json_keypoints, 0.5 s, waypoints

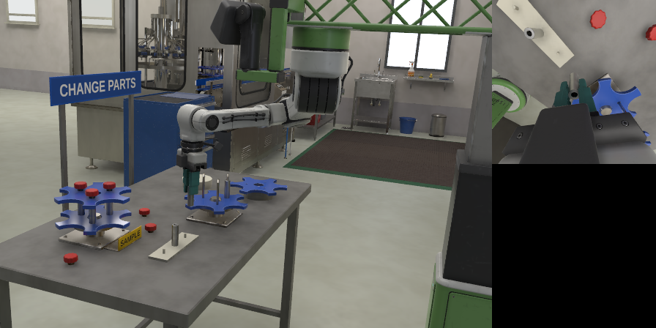R 717 -92 145, 0 0 -100, 86 -51 0, 19. Base. Camera 60 1253 604, 33 -91 -24, -94 -35 5
{"arm": {"points": [716.9, -93.0, 265.1, 699.8, -82.4, 145.2, 733.7, -102.4, 145.0]}, "base": [0.0, 0.0, 0.000]}

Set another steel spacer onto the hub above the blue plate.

{"arm": {"points": [752.3, -262.8, 363.6, 743.3, -257.2, 243.6, 760.8, -267.5, 243.6]}}
